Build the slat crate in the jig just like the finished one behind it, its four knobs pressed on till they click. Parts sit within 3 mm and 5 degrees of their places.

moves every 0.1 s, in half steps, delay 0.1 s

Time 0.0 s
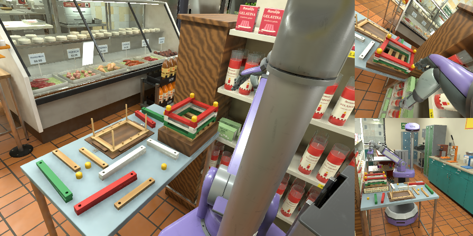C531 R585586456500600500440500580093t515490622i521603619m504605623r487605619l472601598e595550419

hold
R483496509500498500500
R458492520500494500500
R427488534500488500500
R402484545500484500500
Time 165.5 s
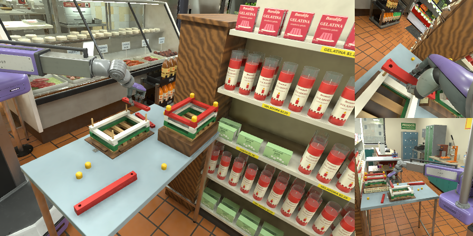C531 R463628494500600501560499580019t515528622i524561623m506563623r492528565l483531557e424577470

hold
hold
R498498499
R500502500500504500500
R502506501500508500500
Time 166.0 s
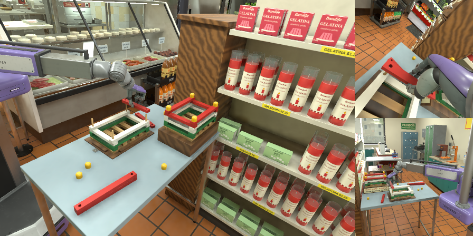C531 R463629494500600500560500580019t515528622i524561623m506563623r492528565l483531557e424578470

R502508501500508500500
R500510500
R498512499
R497512498
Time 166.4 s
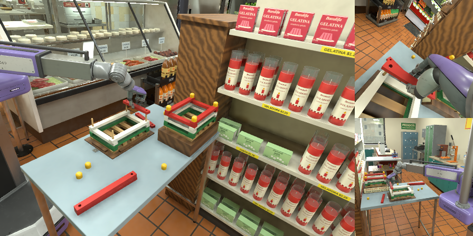C531 R464631495500600500563500578019t515528622i524561623m506563623r492528565l483531557e424580471

R497510498
R497510498
R498508499
hold
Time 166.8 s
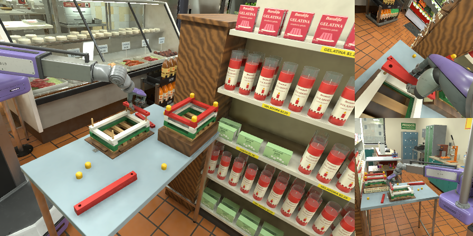C531 R464634495500600500563500578019t515528622i524561623m506563623r492528565l483531557e424582471

hold
R498500499
R498516499
R498532499
R498540499
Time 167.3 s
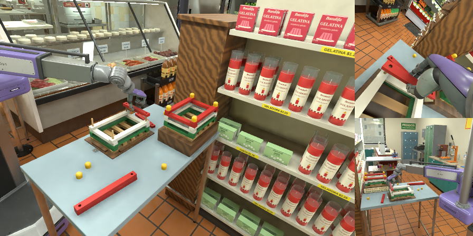C531 R464635495500600500563500578019t515528622i524561623m506562623r492528565l483531557e424584471

R498536499
R498522499
hold
hold
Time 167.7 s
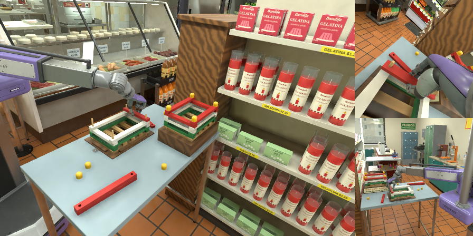C531 R464642495500600500563500578019t515528622i524561623m506562623r492528565l483531557e424589471

hold
R498498499t501514496i499494499m500495498
R497500498t500505499i500498499m500498499r500500499
Rt500499500i500501500m500501500r500500501
Rr499500500
R498498499i500501500m500501500r500500499
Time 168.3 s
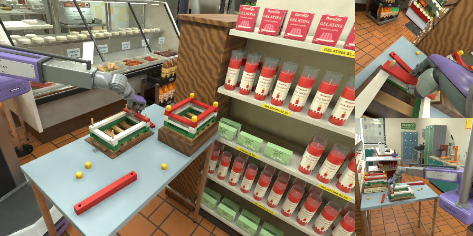C531 R464643495500600500563500578021t515526622i524562623m506563623r492528565l483531557e424590471

Rt500499500i500501500m500501500r500500499
Rt500497500i500503500m500503500
R498494499t500494500i500508500m500507500r500500503l500500503
R497472501500502500500t500496500i500508500r500501506l500499506
R500448507500506500500t500499500l499500509
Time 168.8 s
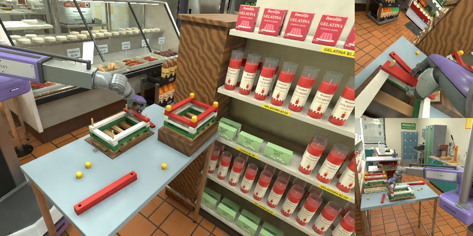C531 R464642495500600500563500578032t515522622i524568624m506569623r492528567l483531559e424590471

R510440531500510500500t500502500r500500505l500500505
R523452560498516499500r499501503l500501503
R533488584500518500500r499501503l500501502
R535522587501516498500r500501503l500501502
